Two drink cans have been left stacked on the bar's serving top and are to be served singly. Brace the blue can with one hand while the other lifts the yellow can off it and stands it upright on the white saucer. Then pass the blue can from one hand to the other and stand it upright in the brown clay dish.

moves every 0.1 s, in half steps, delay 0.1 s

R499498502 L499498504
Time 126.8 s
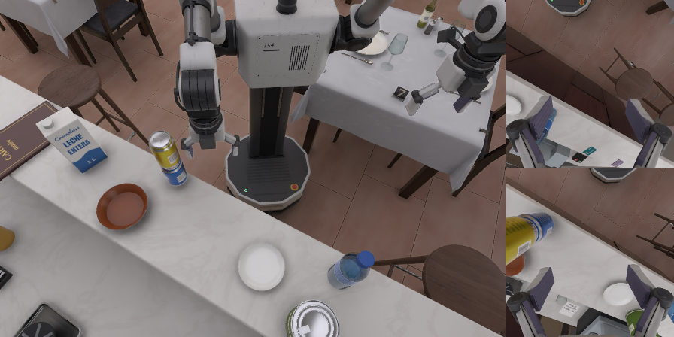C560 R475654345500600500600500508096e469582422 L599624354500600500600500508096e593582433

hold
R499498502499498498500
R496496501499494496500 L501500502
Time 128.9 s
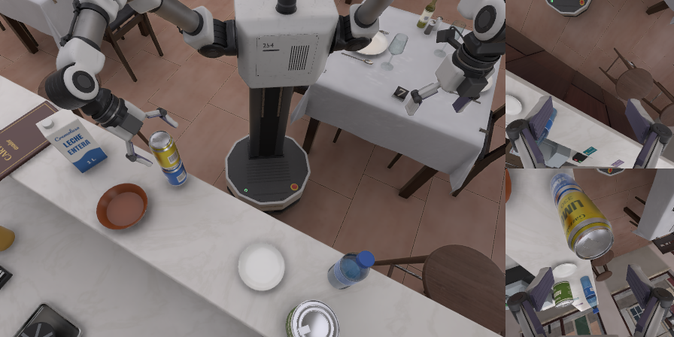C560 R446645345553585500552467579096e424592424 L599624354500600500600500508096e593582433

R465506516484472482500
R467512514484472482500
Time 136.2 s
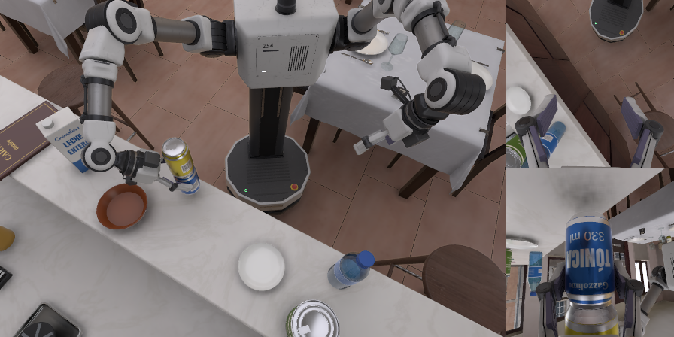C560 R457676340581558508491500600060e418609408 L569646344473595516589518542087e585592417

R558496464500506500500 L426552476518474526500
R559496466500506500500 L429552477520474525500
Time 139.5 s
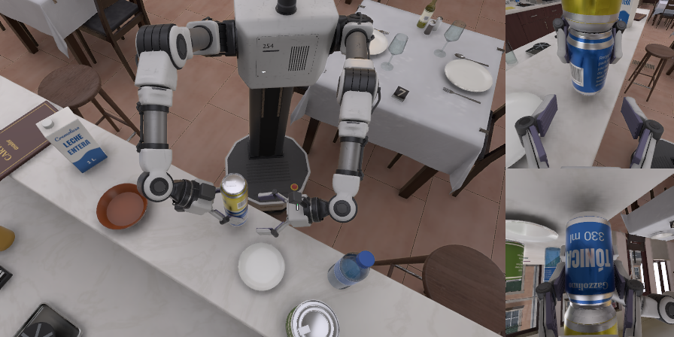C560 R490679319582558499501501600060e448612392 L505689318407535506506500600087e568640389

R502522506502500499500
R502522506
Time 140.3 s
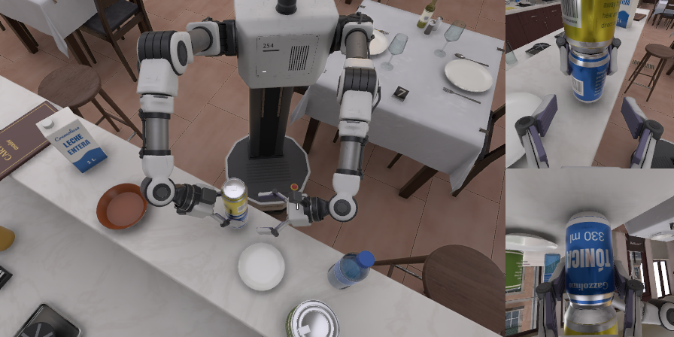C560 R490684319582557499501500600060e448615390 L505689319407535506506500600087e568640389

hold
R503504503500500500526
hold
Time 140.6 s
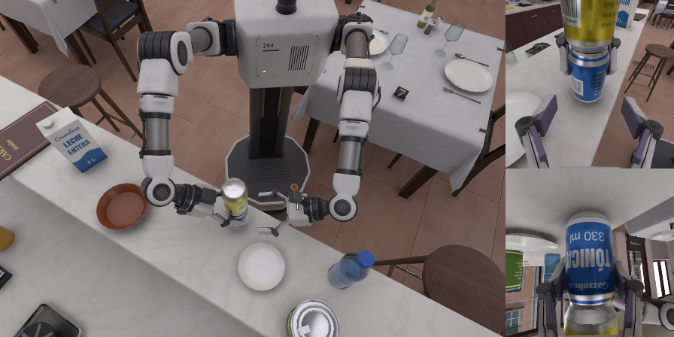C560 R490684319582557499501500600060e448615390 L505689319407535506506500600087e568640389

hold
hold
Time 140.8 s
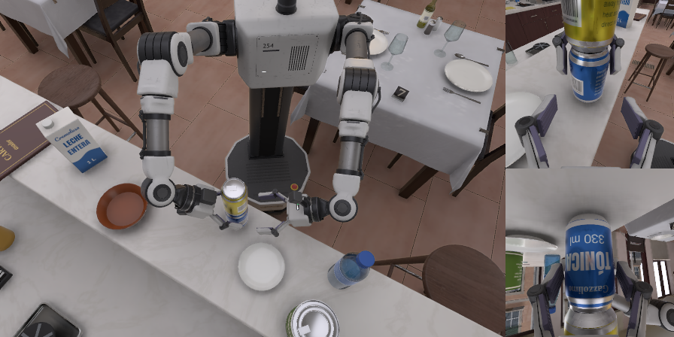C560 R490685319582557499501500600083e448615389 L505689319407535506506500600087e568640389

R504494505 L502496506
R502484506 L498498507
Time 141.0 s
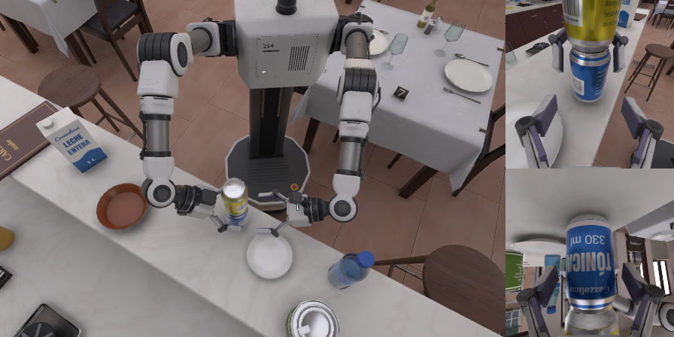C560 R490685319582557499501500600087e448615389 L505689318407535506506500600087e568640389

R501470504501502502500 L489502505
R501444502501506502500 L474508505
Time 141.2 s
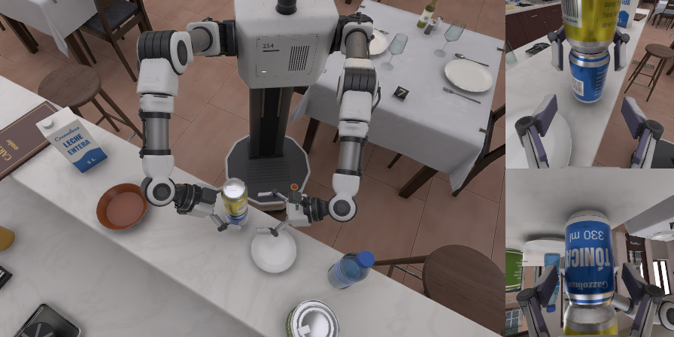C560 R490683319582557499501500600087e448615390 L504689319407535506506500600087e568640389

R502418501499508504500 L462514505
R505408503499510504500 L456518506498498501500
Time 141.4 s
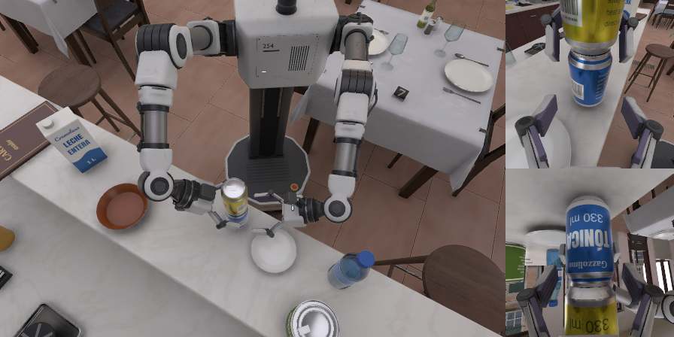C560 R490677319581558497504500600087e448612392 L501690319407535506507500600087e567642389

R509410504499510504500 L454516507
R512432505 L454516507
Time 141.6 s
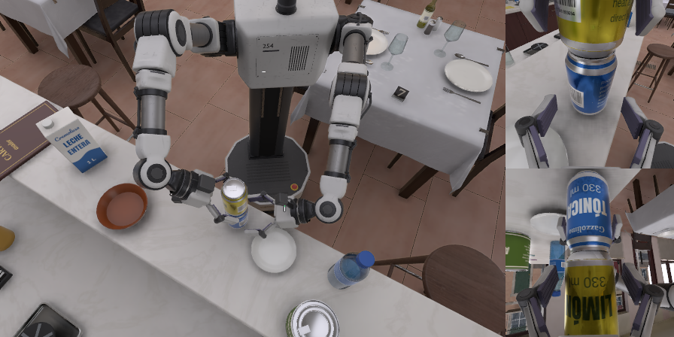C560 R490667319580560494508500600086e449606396 L496692319407535506506500600087e564645389

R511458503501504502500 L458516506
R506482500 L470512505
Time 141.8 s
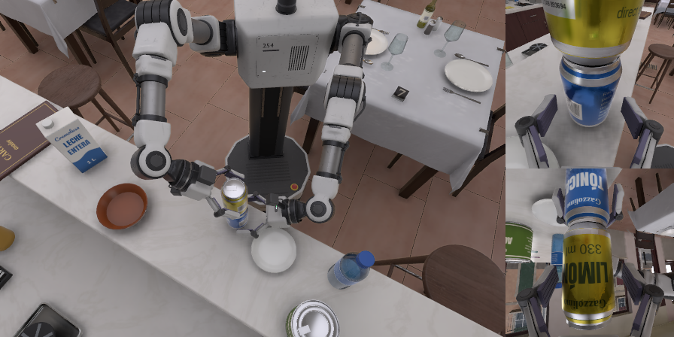C560 R491661319579561492509500600086e450602399 L491694319407535506506501600087e561648389

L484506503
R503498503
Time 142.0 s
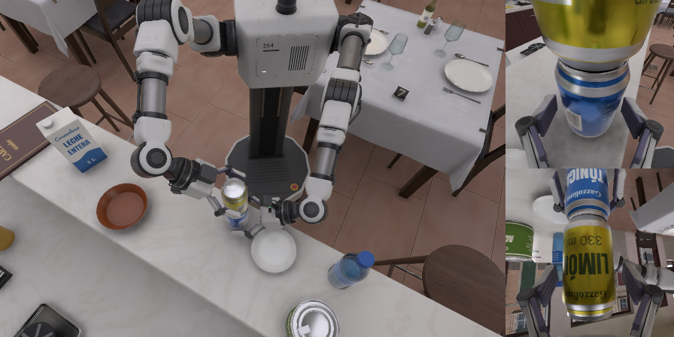C560 R492659319579561492510500599086e450602399 L488695319407535505506500600087e560651389

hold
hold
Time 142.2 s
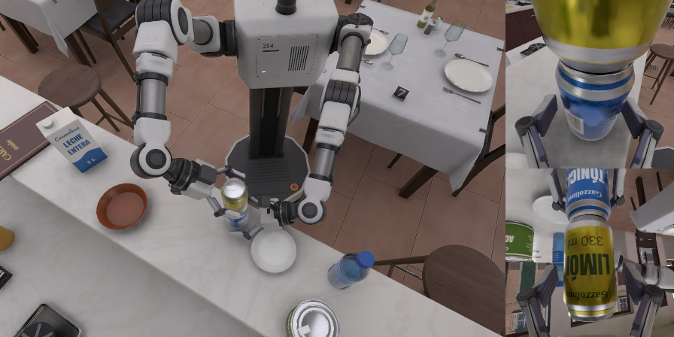C560 R492660319579561492510500599086e450602399 L487696319407535505506500600087e559652389

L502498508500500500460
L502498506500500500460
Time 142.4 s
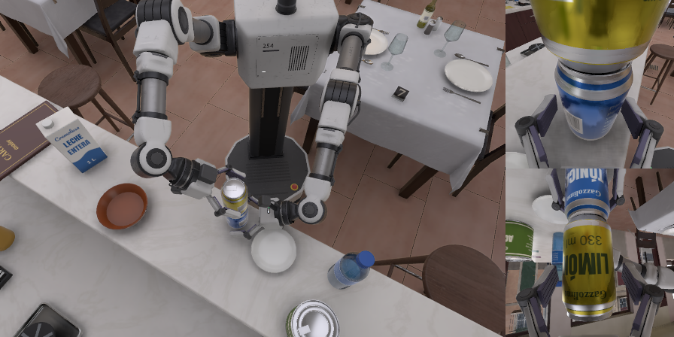C560 R492659319579561492510500599087e450602399 L487696319407535505506501600087e559652389

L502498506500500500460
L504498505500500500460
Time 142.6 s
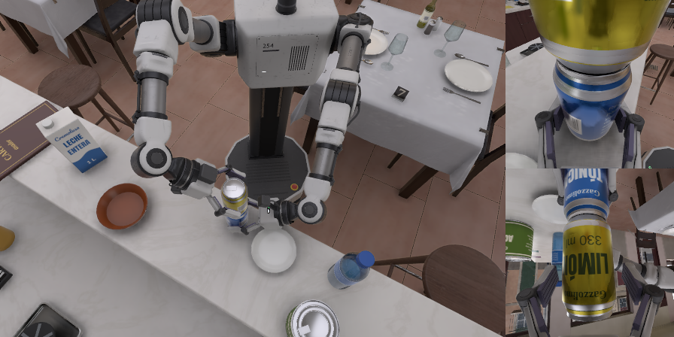C560 R492660319579561492510500599087e450602399 L487696319407535505506500600060e559652389

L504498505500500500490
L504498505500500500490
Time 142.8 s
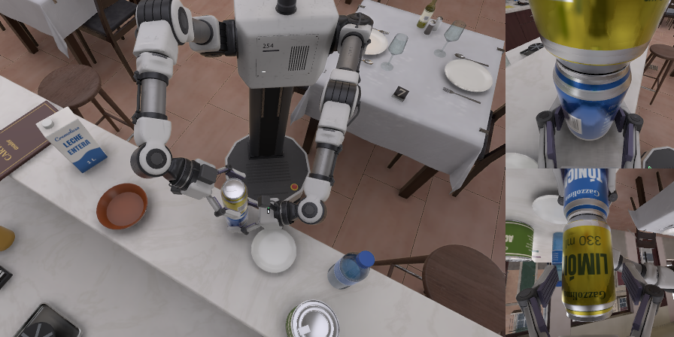C560 R492660319579561492510500599087e450602399 L487696319407535505506500600060e559652389

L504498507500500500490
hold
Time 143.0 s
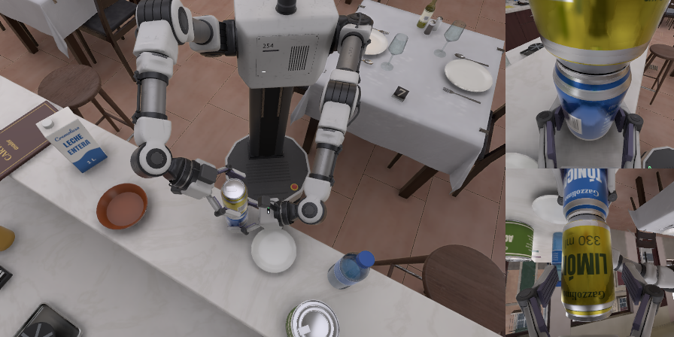C560 R492660319579561492510500599087e450602399 L487696319407535505506500600060e559652389

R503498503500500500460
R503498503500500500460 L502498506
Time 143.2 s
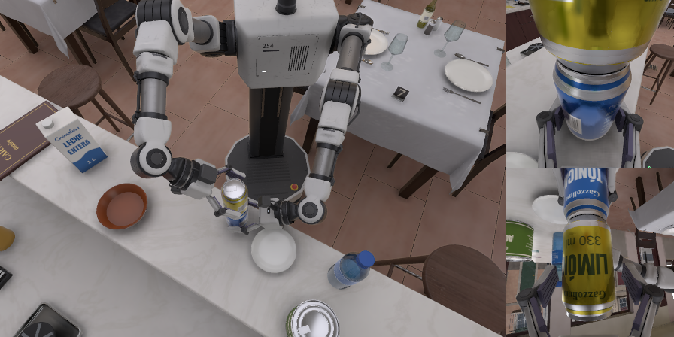C560 R492660319579561492510500599087e450602399 L487696319407535505506500600060e559652389

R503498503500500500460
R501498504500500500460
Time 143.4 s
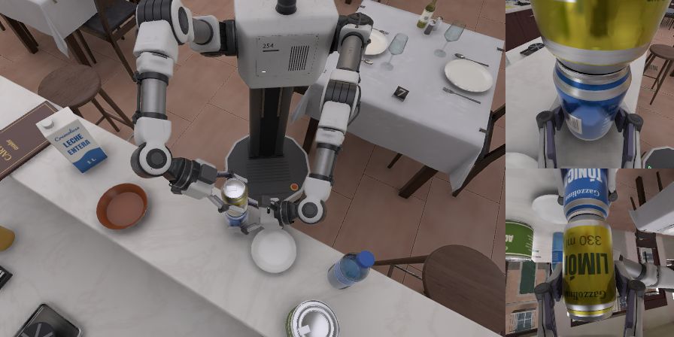C560 R492659319579561492510500599060e451602399 L487696319407535505506500600060e559652389

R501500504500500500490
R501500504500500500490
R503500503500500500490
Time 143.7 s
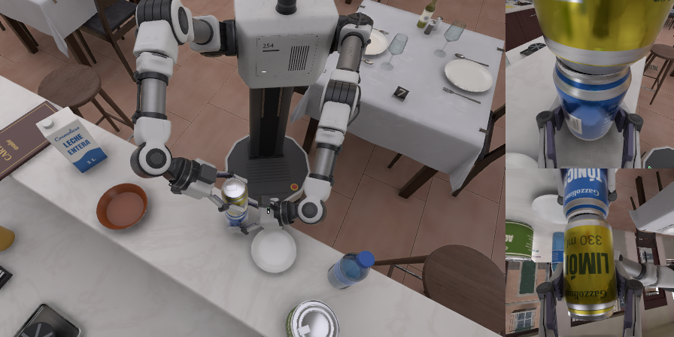C560 R492659319579561492510500599060e450602399 L487696319407535505506500600060e559652389

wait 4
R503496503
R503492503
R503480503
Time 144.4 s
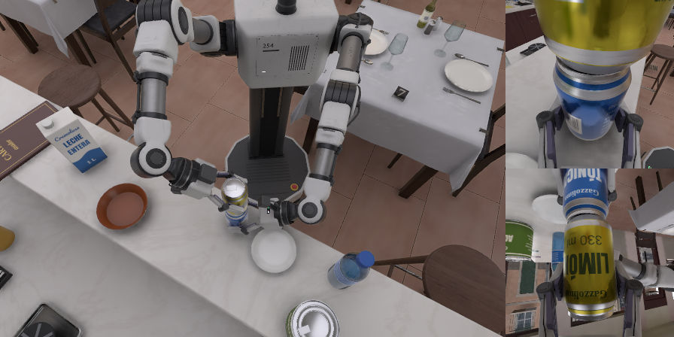C560 R492659319579561492510500599060e450602399 L487696319407535505506500600060e559653389

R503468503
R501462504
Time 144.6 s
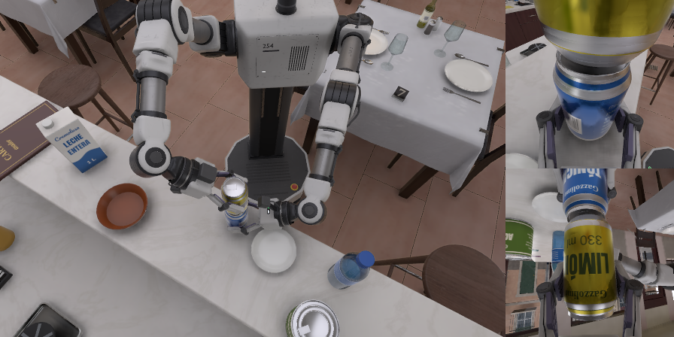C560 R492657319579560492510499599060e451601400 L487696319407535505506500600060e559652389

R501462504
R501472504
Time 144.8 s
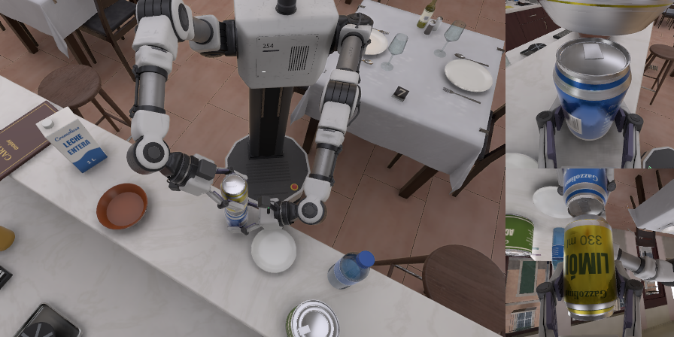C560 R492655319579561492510500599060e451600400 L487696319407535505506500600060e559652389

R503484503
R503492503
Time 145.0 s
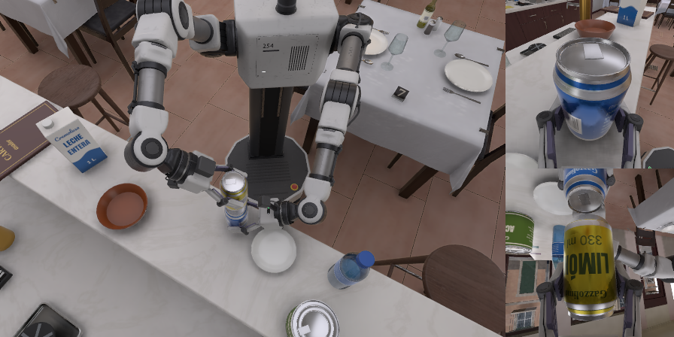C560 R492651319579561492510500599060e451600401 L487696319407535505506500600060e559652389

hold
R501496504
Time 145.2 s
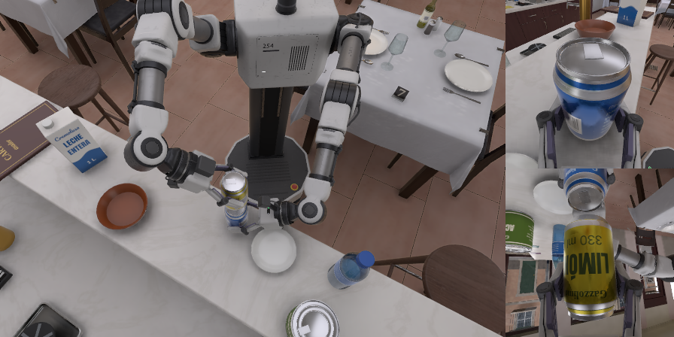C560 R492651319579560492510500599060e451600401 L487696319407535505506500600060e559652389

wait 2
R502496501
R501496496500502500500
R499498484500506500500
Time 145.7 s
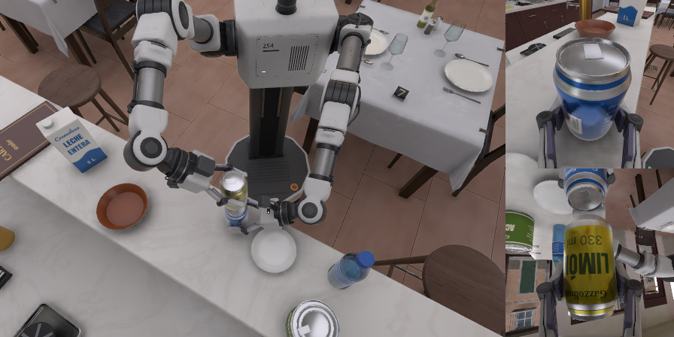C560 R492651319579560492510500599060e451600401 L487696319407535505506500600060e559652389

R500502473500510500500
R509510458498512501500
